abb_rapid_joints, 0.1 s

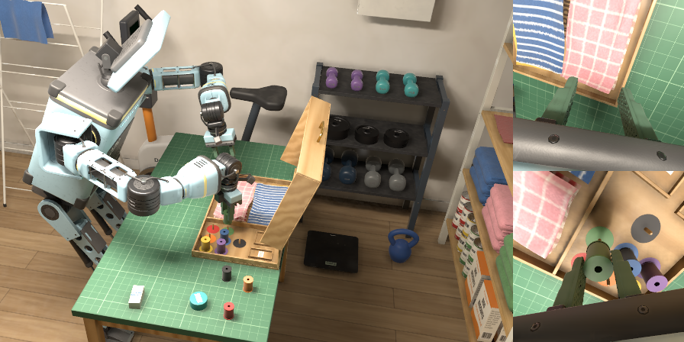R joints 109 32 -89 86 86 -87 9, 559 -172 90, 1 1 -100, 70 -71 0, 31. L joints 117 26 -90 107 -102 89 -9, 501 72 155, 25 1 -97, -97 0 -25, 50. Torso joints 426. Base. Camera 849 -1573 1280, -11 81 -57, 98 17 4
T_ROB_R: MoveAbsJ [109.1,32.4,-89.1,86.4,85.7,-87.0,9.2], vmax, fine, tool0;
T_ROB_R: g_MoveTo 31.0;
T_ROB_L: MoveAbsJ [116.8,25.7,-89.9,106.6,-102.2,88.5,-8.7], vmax, fine, tool0;
T_ROB_L: g_MoveTo 50.1;
Set_torso [426.3];
Set_base [0.0,0.0,0.0];

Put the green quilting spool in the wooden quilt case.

T_ROB_R: MoveAbsJ [108.7,32.3,-89.2,86.1,85.4,-86.6,9.0], vmax, fine, tool0;
T_ROB_R: g_MoveTo 28.0;
Set_base [0.0,-0.1,0.0];
